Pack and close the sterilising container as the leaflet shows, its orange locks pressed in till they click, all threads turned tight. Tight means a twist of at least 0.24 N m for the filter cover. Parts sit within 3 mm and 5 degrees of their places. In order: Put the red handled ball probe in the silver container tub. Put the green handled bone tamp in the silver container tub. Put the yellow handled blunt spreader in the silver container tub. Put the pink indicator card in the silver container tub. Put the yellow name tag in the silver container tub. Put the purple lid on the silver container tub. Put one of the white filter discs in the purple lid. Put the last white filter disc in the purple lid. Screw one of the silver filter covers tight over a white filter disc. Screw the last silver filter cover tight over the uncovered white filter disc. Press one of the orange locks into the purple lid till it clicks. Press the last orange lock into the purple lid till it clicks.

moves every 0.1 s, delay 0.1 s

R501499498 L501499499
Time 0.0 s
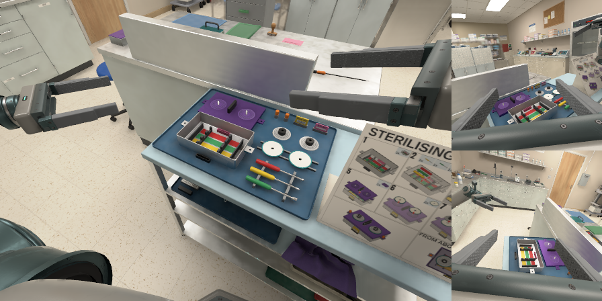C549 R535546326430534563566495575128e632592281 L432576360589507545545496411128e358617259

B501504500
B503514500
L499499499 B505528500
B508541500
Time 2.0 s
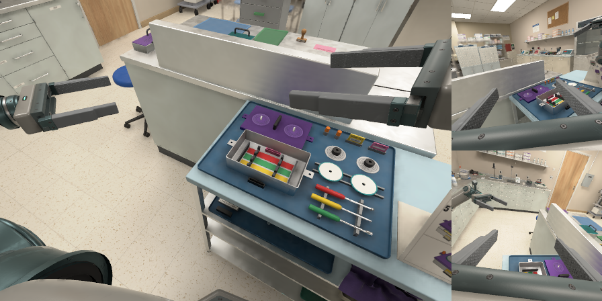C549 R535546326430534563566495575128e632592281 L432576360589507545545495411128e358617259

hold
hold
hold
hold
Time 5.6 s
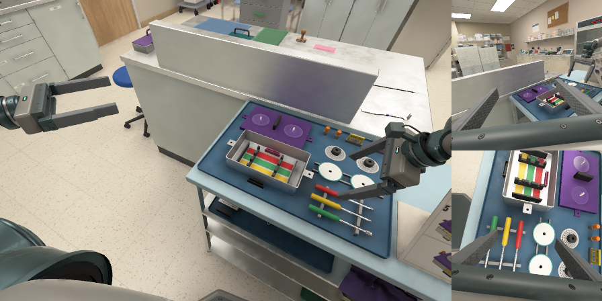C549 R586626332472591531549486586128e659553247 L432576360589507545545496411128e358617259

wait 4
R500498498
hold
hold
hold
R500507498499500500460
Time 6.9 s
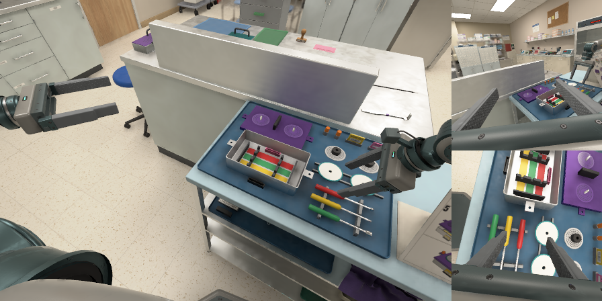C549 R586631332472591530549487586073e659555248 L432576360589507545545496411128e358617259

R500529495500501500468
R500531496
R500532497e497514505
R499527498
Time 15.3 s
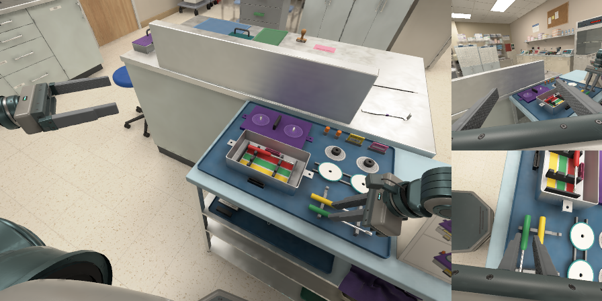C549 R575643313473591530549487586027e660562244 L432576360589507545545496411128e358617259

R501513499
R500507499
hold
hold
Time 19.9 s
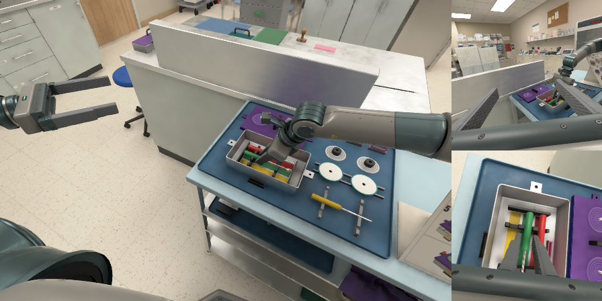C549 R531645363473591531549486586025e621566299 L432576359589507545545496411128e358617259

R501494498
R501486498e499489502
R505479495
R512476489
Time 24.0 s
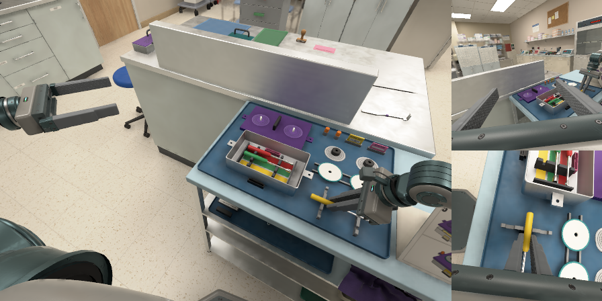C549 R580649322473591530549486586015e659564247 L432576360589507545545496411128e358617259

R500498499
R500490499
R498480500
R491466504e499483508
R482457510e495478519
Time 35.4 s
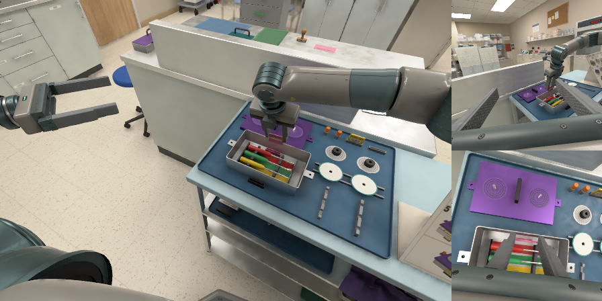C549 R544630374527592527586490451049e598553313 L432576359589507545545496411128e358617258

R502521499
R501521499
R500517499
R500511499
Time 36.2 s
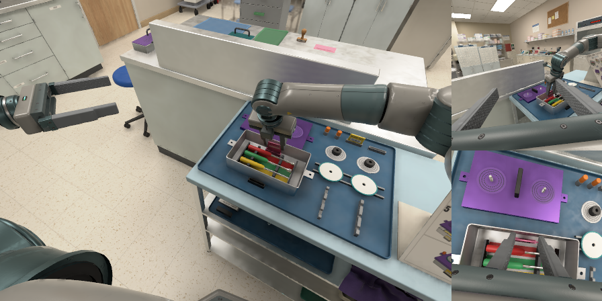C549 R544640374527592527586490451049e598559313 L432576359589507545545496411128e358617258

R498502500
R499502499502500502500
R501503499503500505500
R503504498504500507500
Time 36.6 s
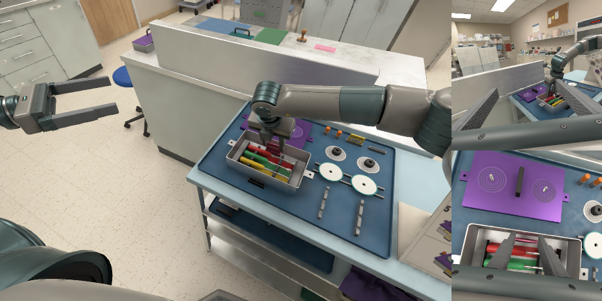C549 R544641374526592528586491450049e597560313 L432576359589507545545495411128e358617258

R503505498504500507500
R502505497503500505500
R501504498
hold
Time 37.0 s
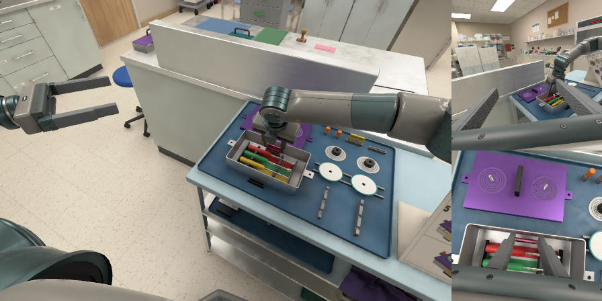C549 R544643374519593532587499450049e603562310 L432576359589507545545496411128e358617258

hold
hold
hold
R501499499500500500508
hold
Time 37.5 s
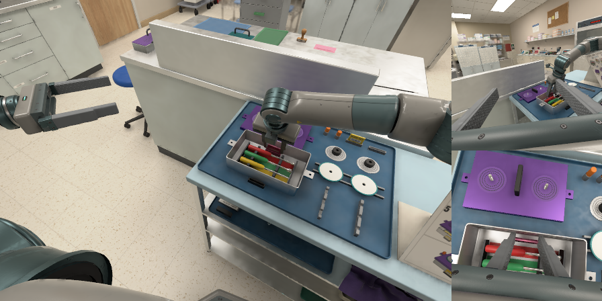C549 R544643374519593532587500450049e604563310 L432576359589507545545496411128e358617258

hold
hold
R500495498
R500487498
R502478499
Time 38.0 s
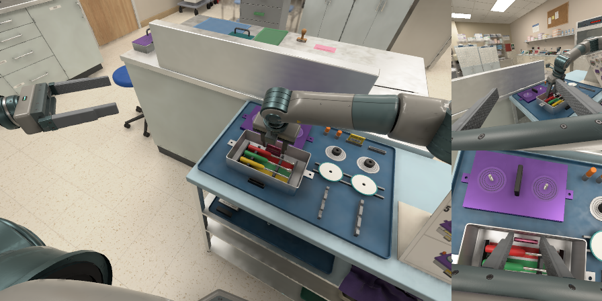C549 R544643374519593532587500450057e603563310 L432576359589507545545496411128e358617258

R505473499
R515473501501500500500
R529477503
R544483505501500500500
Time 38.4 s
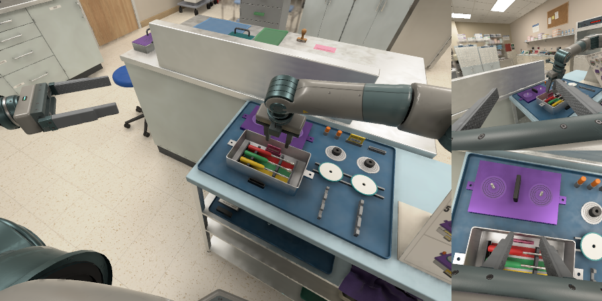C549 R547634374519593533587500450057e606558309 L432576359589507545545496411128e358617258

R556488506501500500500e536489480
R563492507501500499503
R565495507502500499500
R565498507
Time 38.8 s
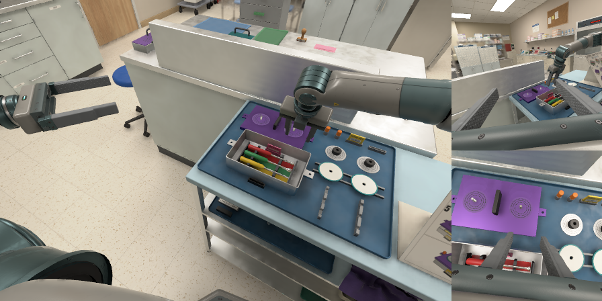C549 R568630377519592534587500451060e620554301 L432575359589507545545496411128e358617259

R565498507502500499500
R566500507502500499503
R566501508
R566503508502500499500e524500478
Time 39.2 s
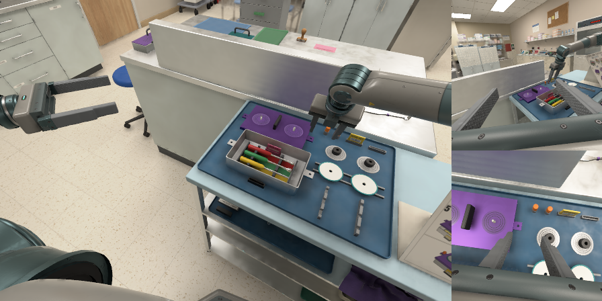C549 R590630380520591536587500451063e631554292 L432575359589507545545496411128e358617259

R565504507
R563506507502500499500
R561508507
R552510505
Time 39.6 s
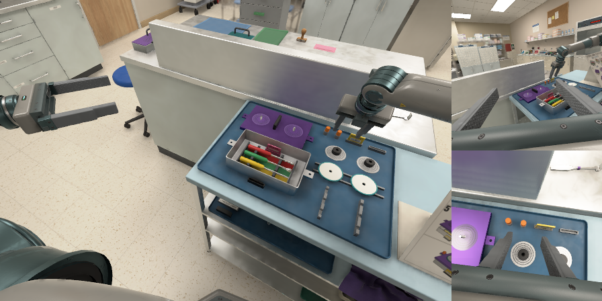C549 R609632383521591537587500451063e637555286 L432576359589507545545496411128e358617259

R539511503501501499500
R523509502
hold
hold
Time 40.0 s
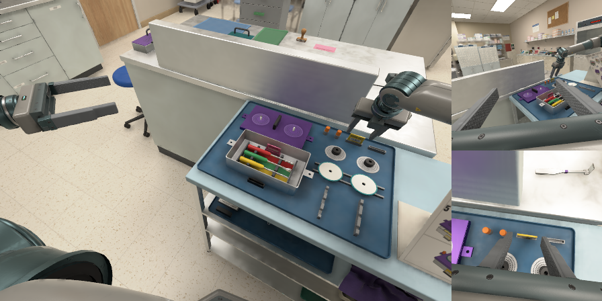C549 R622636384521590537587500450063e640557282 L432576359589507545545496411128e358617259

hold
hold
Re499497501
Re497489504
Re497483505
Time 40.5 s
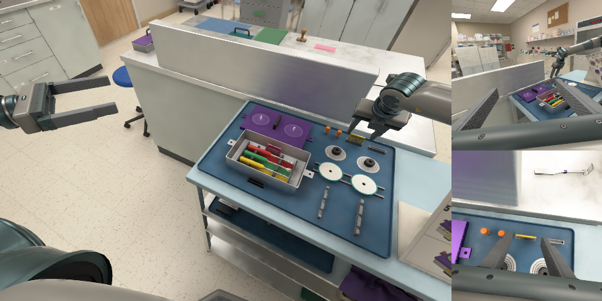C549 R622636384522590538587500450063e640557282 L432575359589507545545496411128e358616259

Re497481504
hold
hold
hold
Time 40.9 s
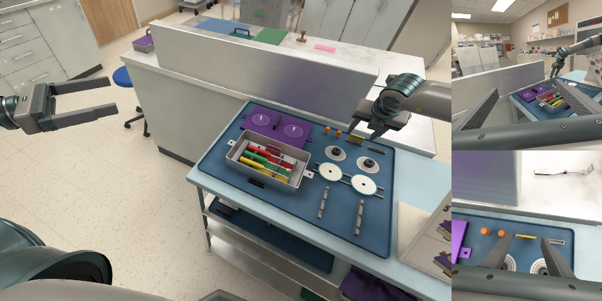C549 R622636384522590538587500450063e640553283 L432576359589507545545495411128e358617258

R501505500e497502503
R502510502501499500497e497504504
R502516502
R501518501
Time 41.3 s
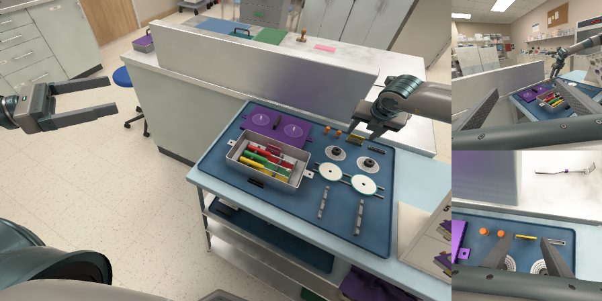C549 R623638385522590538587500451060e639553283 L432576359589507545545496411128e358617259

R501516500
R500511499
R501505499
hold
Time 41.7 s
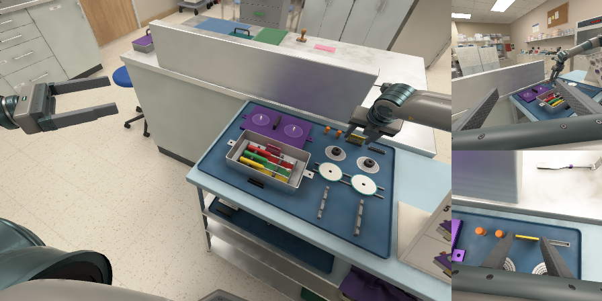C549 R623644385522590539587500451060e638556284 L432576359589507545545496411128e358617258

hold
R500499499500500500486
hold
hold
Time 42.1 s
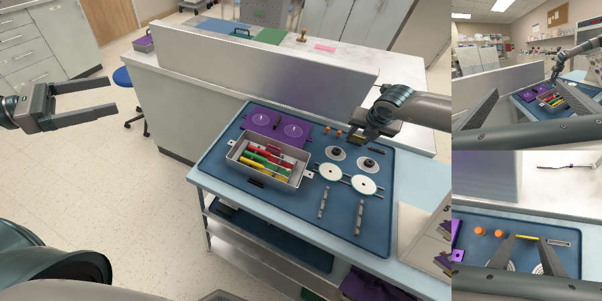C549 R623644385522590539587500451049e638557284 L432576359589507545545496411128e358617259

hold
R501498498500500500497
R501493498
R500485498
R497475497
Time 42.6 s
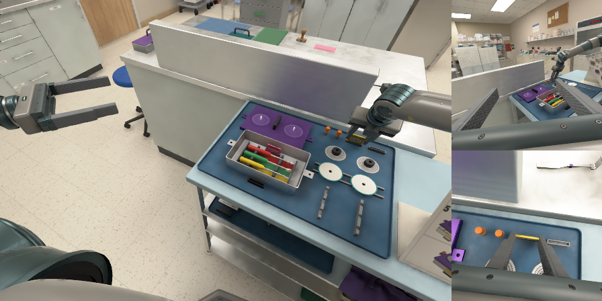C549 R623643385522590538587500451049e638556284 L432576359589507545545496411128e358617258

R492469495
R478465489
R463465482499500499500
R451469476e494477505
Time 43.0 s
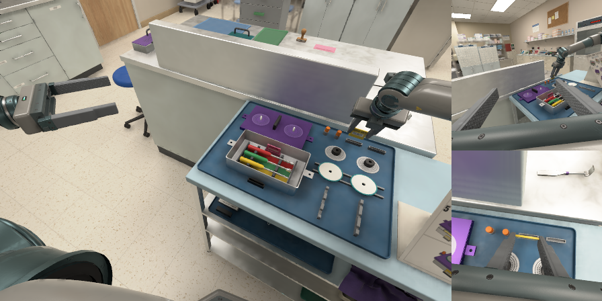C549 R618633383522590539587500451049e639551283 L432576359589507545545496411128e358617258

R444475473e489478510
R440482471498500499500e486482513
R439487470498500498500
R439491470
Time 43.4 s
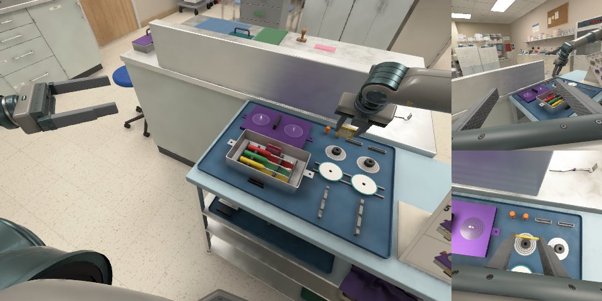C549 R599624375523590538587498451049e637543285 L432576359589507545545496411128e358617259

R439493470499500498500
R438495470499500499500
R438497469498500499500e468495527
R438498470498500499500e464493528
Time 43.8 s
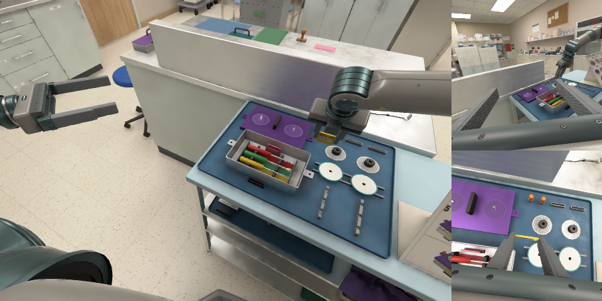C549 R575622364525590537587495451049e627541294 L432576359589507545545496411128e358617259

R438499470
R438501470499500498500
R438502469
R438504469499500498500
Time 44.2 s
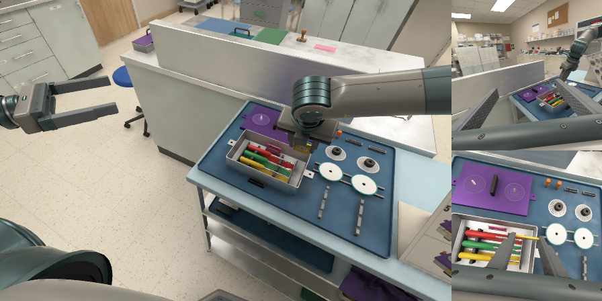C549 R554623354527589535587493451049e613539304 L432576359589507545545496411128e358617259

R439505470
R440507471499500499500e443507526
R445509473499500499500e446507522
R456511478499500499500
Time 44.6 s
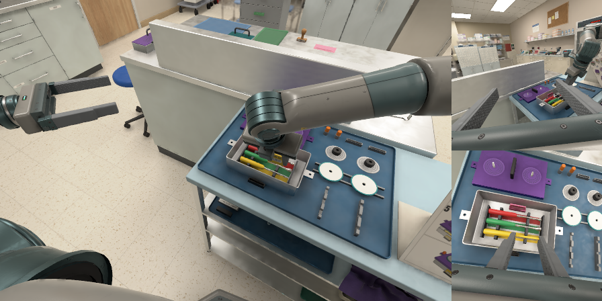C549 R535625346529589535587491451049e600541311 L432576359589507545545496411128e358617259

R470511484499500499500
R485508491
hold
hold
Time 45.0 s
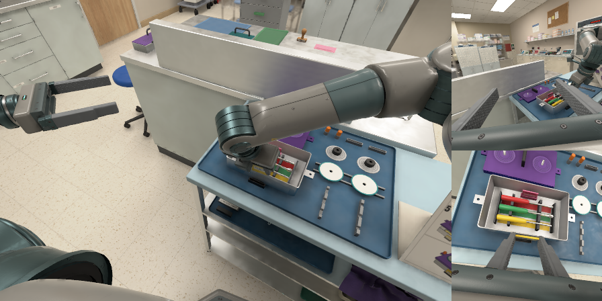C549 R525628341530589534586489451049e587544316 L433576359589507545545496411128e358616259

hold
hold
R500504499
R500510499
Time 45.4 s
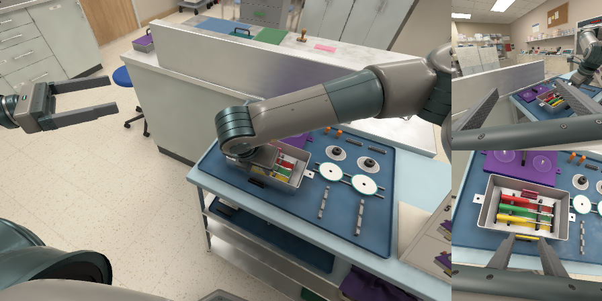C549 R525628341530589534587490451049e586544316 L432576359589507545545496411128e358616259

R500519498
R500523498
R500523498
R500518499
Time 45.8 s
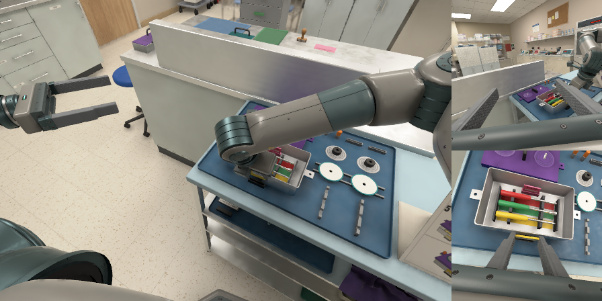C549 R525635341530589534586489451049e586548317 L432576359589507545545496411128e358616259

R500512499
R500507499
R501504499
R501503499
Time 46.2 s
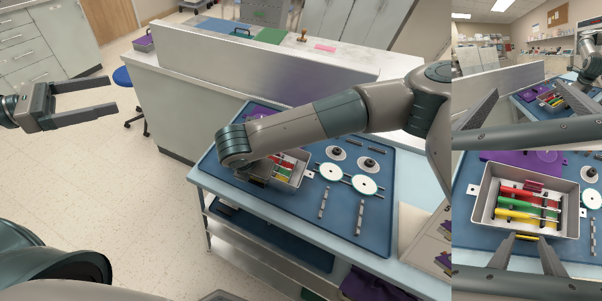C549 R525639341530589534587490451049e585552317 L432575359589507545545496411128e358616259

R500502499
R499502500
R499502499501500503500
R500503498503500505500
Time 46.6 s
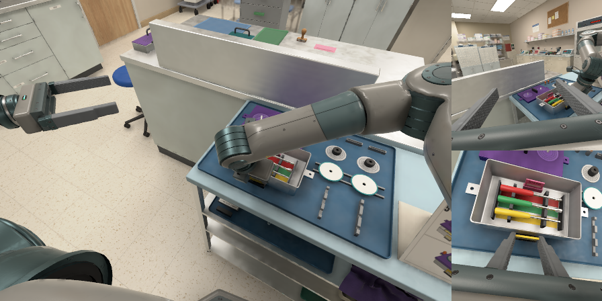C549 R524640341530589534587490451049e585553317 L432576359589507545545496411128e358616259

R502505498504500507500
R502506498504500507500
R502505498503500505500
R501503498
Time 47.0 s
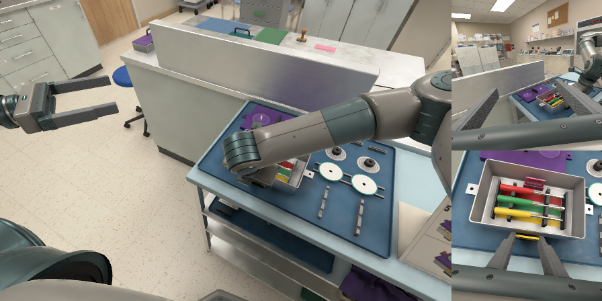C549 R525642341523590537587498451049e589555316 L432575359589507545545496411128e358616259

R501502498
hold
hold
hold
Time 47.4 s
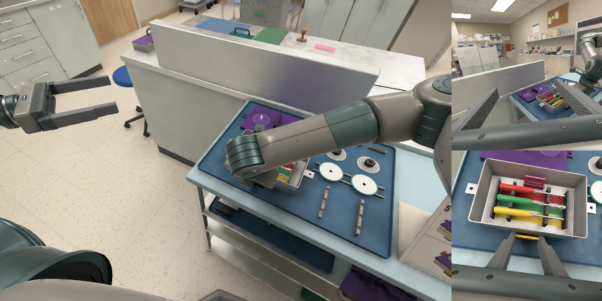C549 R525643340522590538587500451049e591556315 L432576359589507545545496411128e358616259

R501499499500500501510
R501499499500500501509e499497500
hold
hold
R500498499
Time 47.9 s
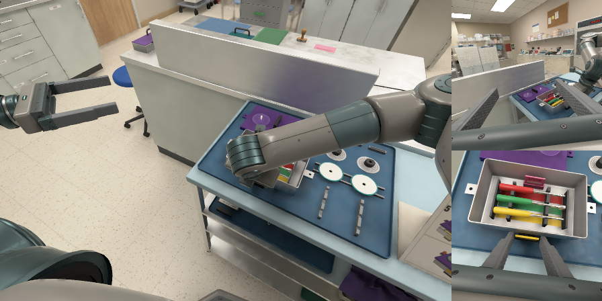C549 R525643341521590538587500451058e591556315 L432576359589507545545496411128e358617259

R500491499
R501483499
R501474499
R502470502
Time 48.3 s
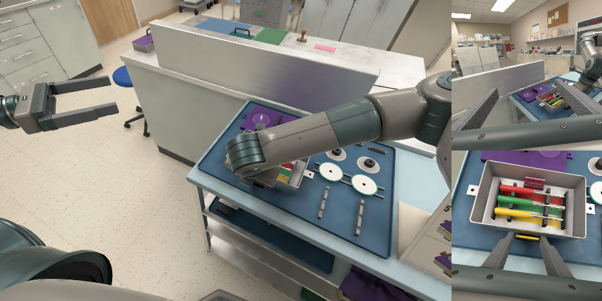C549 R525640341521590538587500451058e592553315 L432576359589507545545495411128e358617259

R506472512
R511477525500500499497
R518484540e512485495
R522489550501500500495
